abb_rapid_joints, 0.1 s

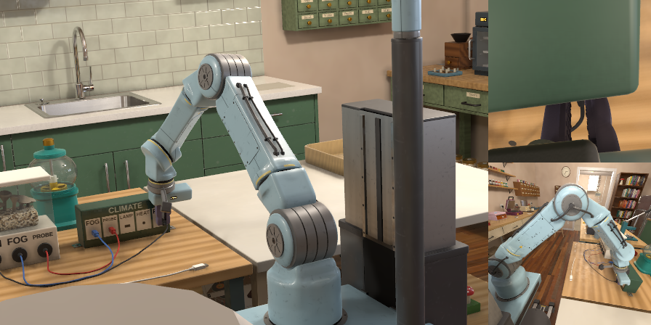R joints 88 41 12 95 -28 39 13, 153 -584 48, 1 -23 -97, -100 -1 -1, 11. Torso joints 458. Camera 774 1333 653, -40 -89 -23, -90 42 -6
MoveAbsJ [88.4,40.6,12.1,94.6,-27.7,38.8,13.4], vmax, fine, tool0;
g_MoveTo 10.5;
Set_torso [457.9];

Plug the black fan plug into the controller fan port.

MoveAbsJ [88.4,41.2,12.1,93.3,-27.8,39.6,12.9], vmax, fine, tool0;
g_MoveTo 0.0;
